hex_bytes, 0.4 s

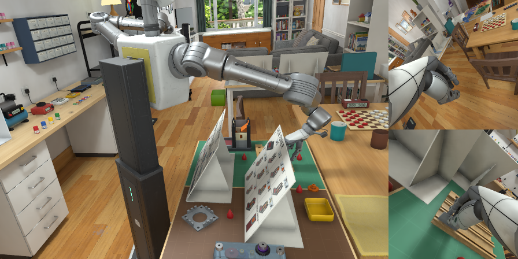R 402 713 1185, -9 100 0, -99 -9 6, 0, tips 17 43 135, 26 59 136, 7 58 135, -11 44 67. L -103 280 1820, 0 100 0, -82 0 -58, 12, tips 16 -37 134, 26 -65 136, 7 -65 135, -11 -44 71. Base. Camera 769, -3 40 91, 100 8 0

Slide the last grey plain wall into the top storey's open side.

80580C77F800800800FFF80080080080080080080080080080080D7D0800800800800800800E19800800800800800800800800800800800800800800800
